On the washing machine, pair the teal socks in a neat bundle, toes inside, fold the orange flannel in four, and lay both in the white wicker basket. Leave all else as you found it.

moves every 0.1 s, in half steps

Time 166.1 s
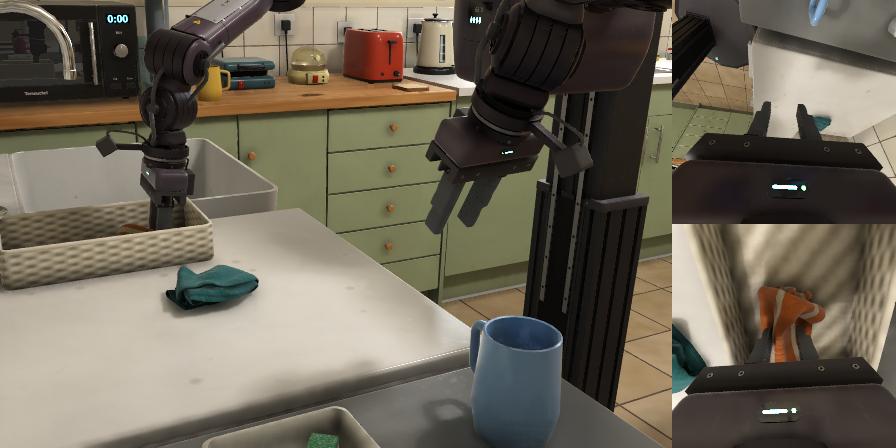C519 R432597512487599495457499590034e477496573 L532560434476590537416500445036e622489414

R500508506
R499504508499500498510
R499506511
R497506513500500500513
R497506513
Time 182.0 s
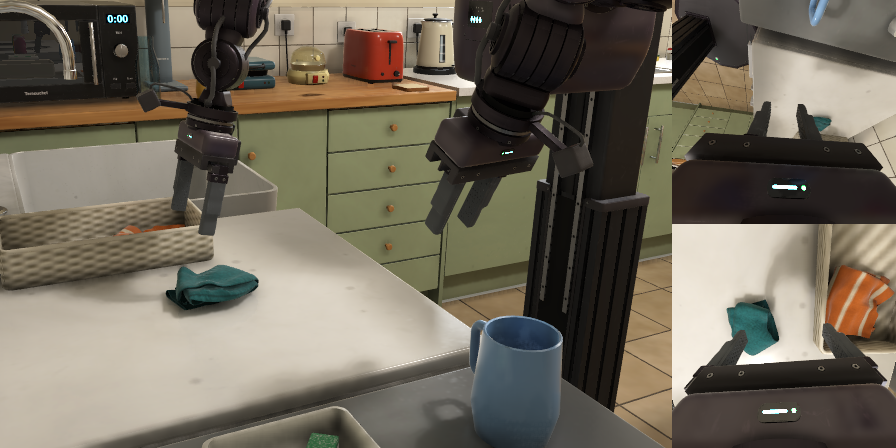C519 R452578484479597488451500587110e480487561 L532560434476590537416500445036e622489414

R547506435497496505500e527508438
R537506454
R521502475497498503500
hold
R503498503
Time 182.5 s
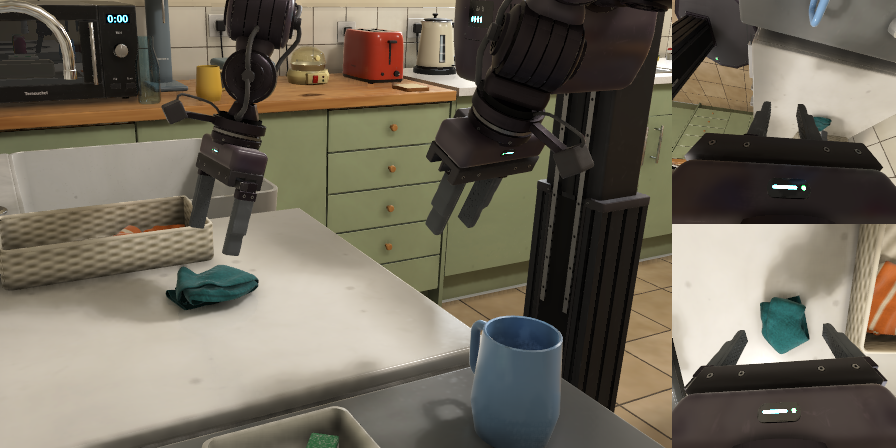C519 R460579472476596486449500586110e484488552 L532560434476590537416500445036e622488414

hold
R501498502
R501504502
R501518502500502500500
R501532504
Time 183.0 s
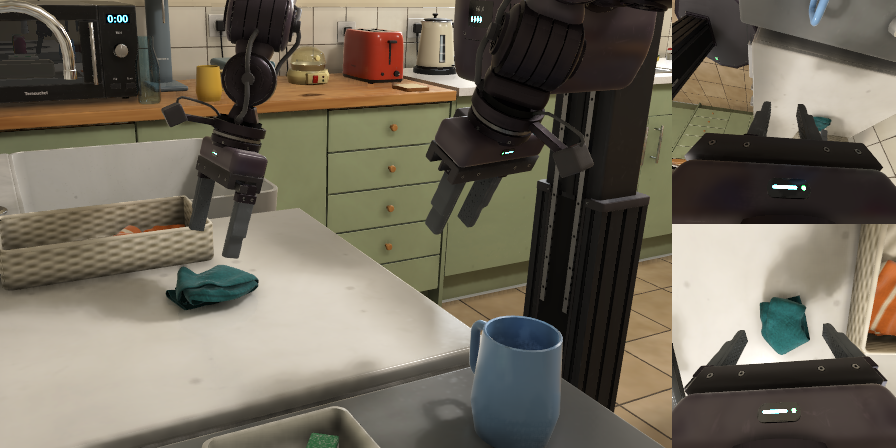C519 R460581472476596486449500586110e484489551 L532560434476590537416500445036e622488414

R501544504
R500548503
R500546503
R501540504
R503538503
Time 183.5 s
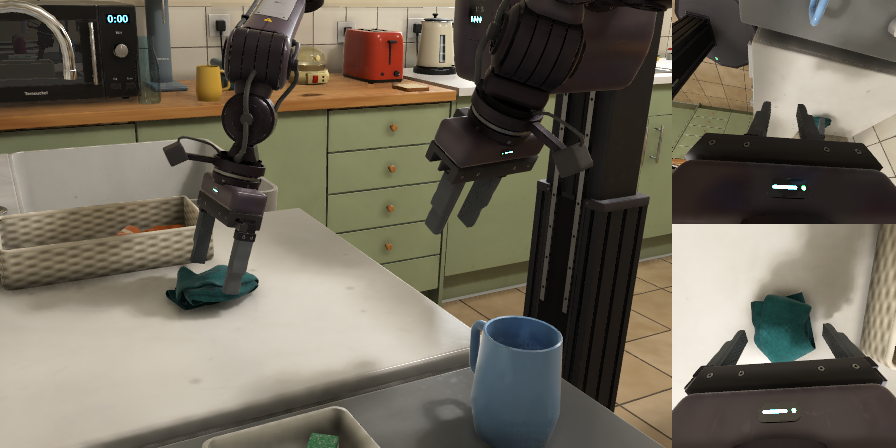C519 R460593472476596486450500586110e486496549 L532560434476590537416500445036e622488414

R503532503
R503522503
R501512504
R500504503
hold
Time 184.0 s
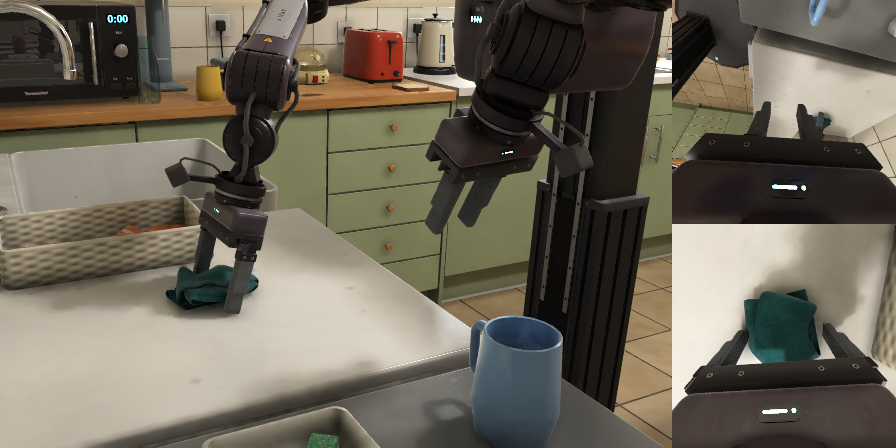C519 R460599472476596486450500586110e487500548 L532560434476590537416500445036e622488414

hold
R503498503500500500494
hold
hold
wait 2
R501498504500500500494
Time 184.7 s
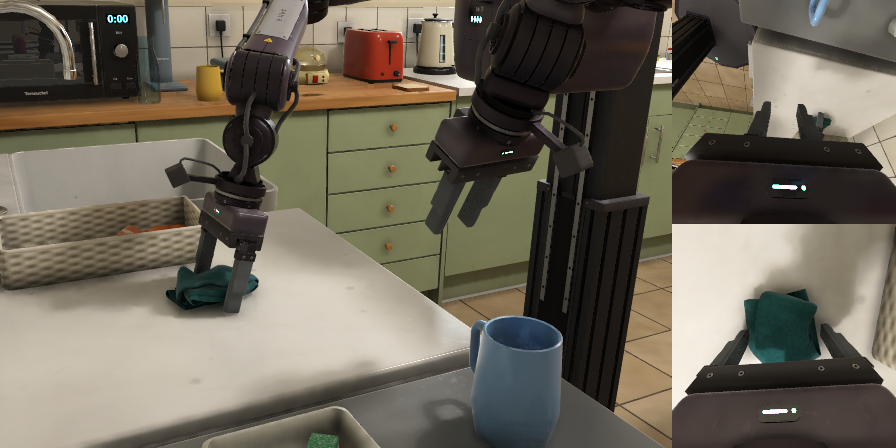C519 R460599472476596486450500586098e487500548 L532560434476590537416500445036e622488414

hold
R500498503500500500494
hold
R503498503500500500494
hold
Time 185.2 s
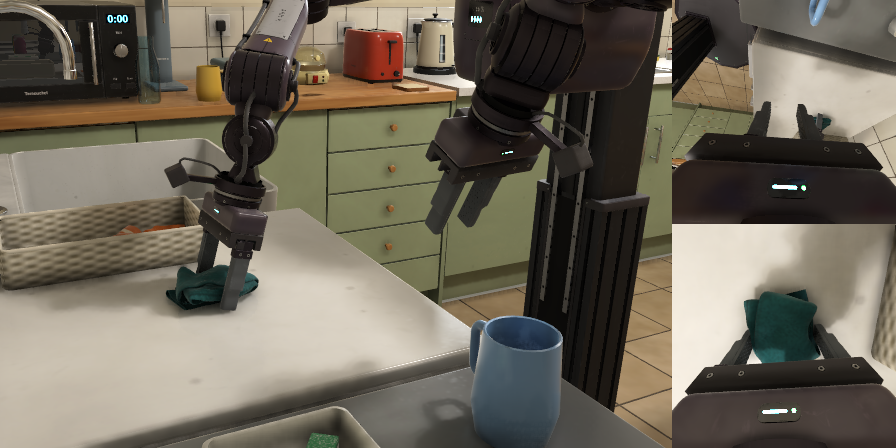C519 R460599472477596487450500586086e487500548 L532560434476590537416500445036e622488414

R503498503498500501494
hold
R500498503500500500494
hold
R503498503500500500494
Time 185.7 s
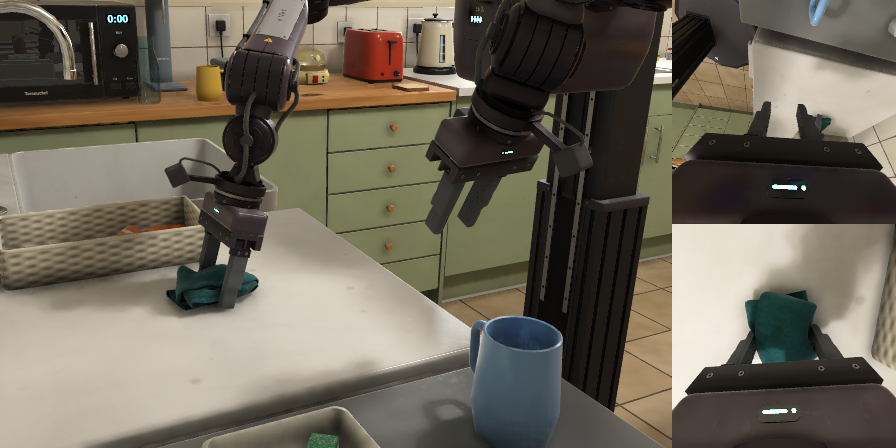C519 R460599472476596486450500586068e487500548 L532560434476590537416500445036e622488414

hold
R501498504500500500494
R500498503
R500498503500500500494
hold
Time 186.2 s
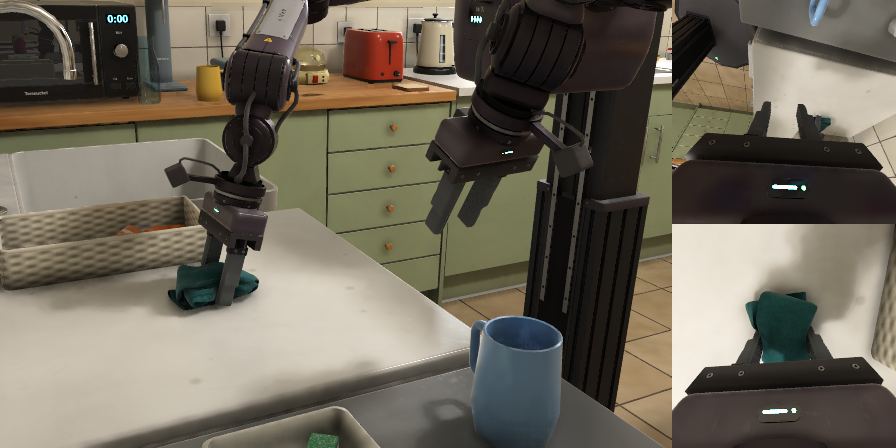C519 R460599472476596487450500586056e487500548 L532560434476590537416500445036e622488414

R503498503500500500494
hold
R503498503500500500494
hold
R500498503498500501494
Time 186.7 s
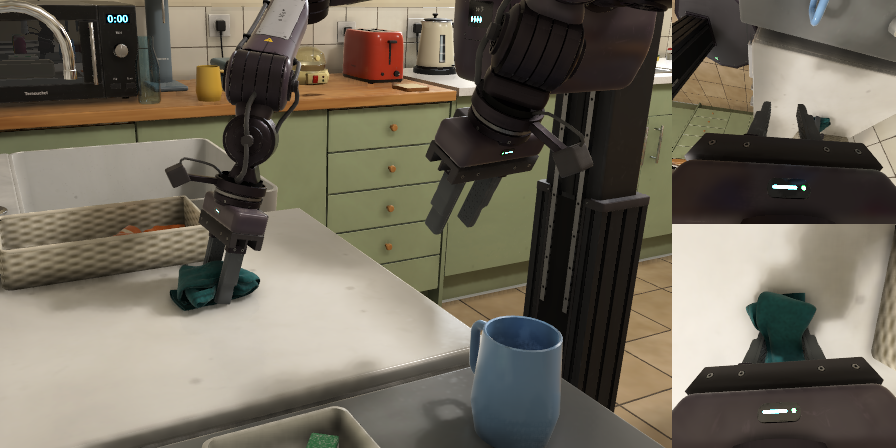C519 R460599472476596487450500586038e487500548 L532560434476590537416500445036e622488414

hold
R501498504500500500494
hold
R501498502500500500494
hold
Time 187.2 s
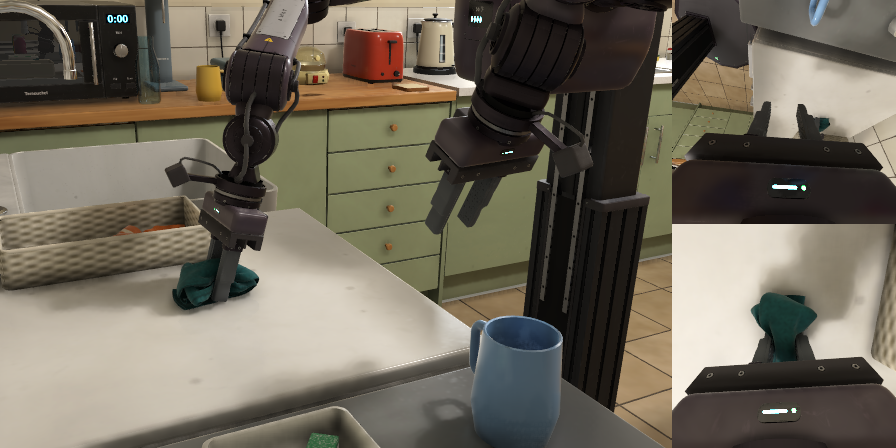C519 R460599472476596487450500586026e487500548 L532560434476590537416500445036e622488414

R503500503500500500494
hold
R501498504500500500494
hold
R501498504499500498494
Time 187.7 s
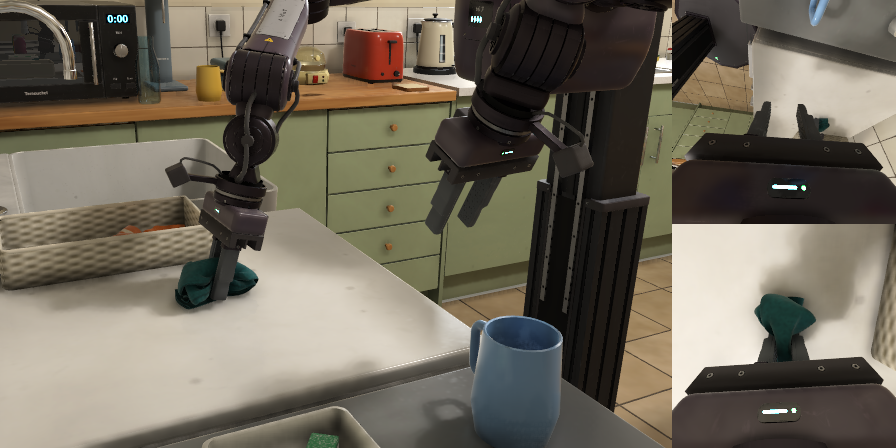C519 R460599472476596487450500586014e487500548 L532560434476590537416500445036e622488414

hold
R501500502500500500495
R501500502
R503498503500500500495
R501490504500500500504
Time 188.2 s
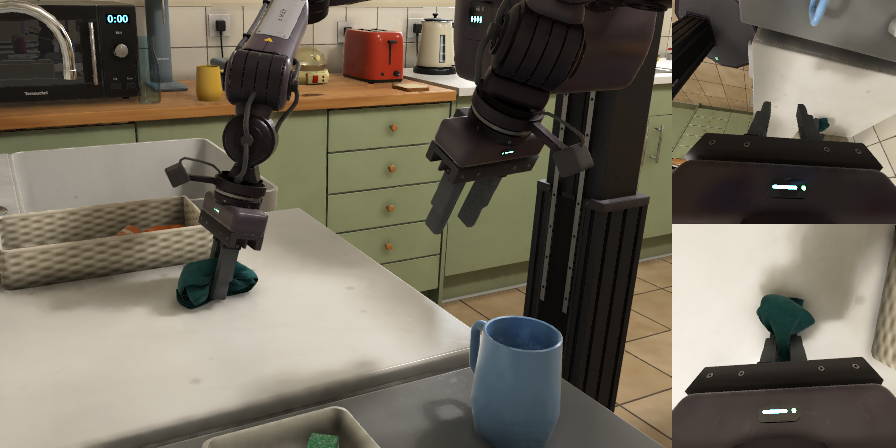C519 R460599472476596487450500586012e487500548 L532560434476590537416500445036e622488414

R501474504
R500452503
R503430503
R501414504
R501412504
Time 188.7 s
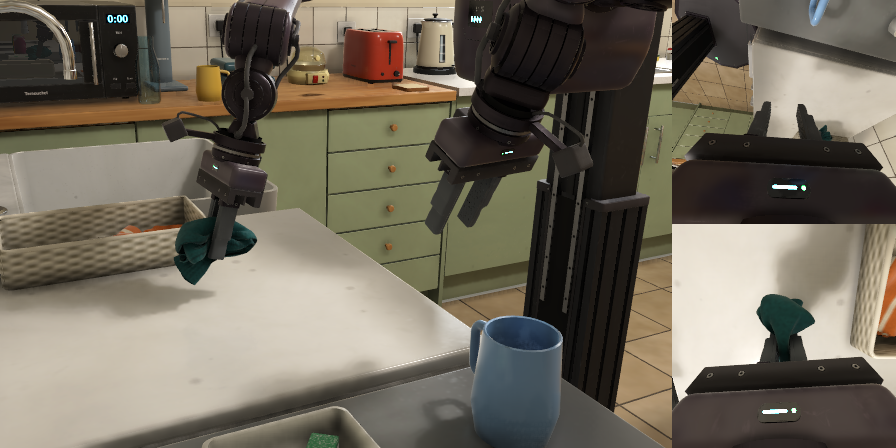C519 R460582472476596486450500586013e485492551 L532560434476590537416500445036e622488414

R503422503
R501442502
R501466502
hold
hold
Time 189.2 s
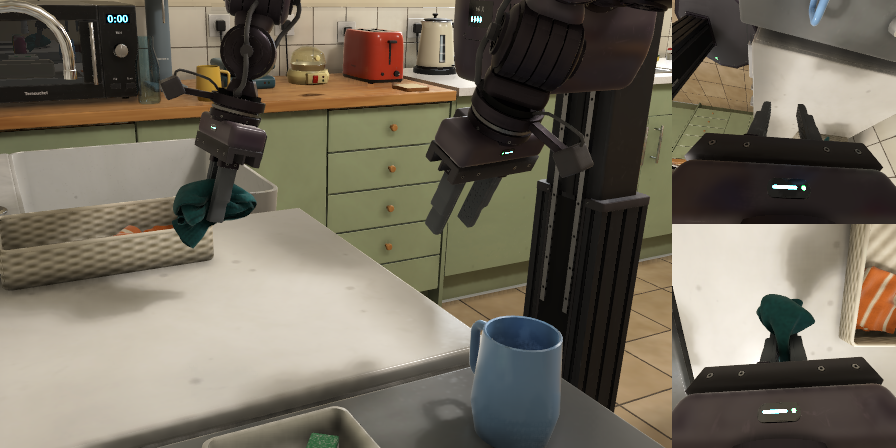C519 R460572472477596487450500586013e484485552 L532560434476590537416500445036e622488414

hold
R501498504
R498498507498500501500
R480498514497500503500
R458498525497502505500
R430496538495504507500
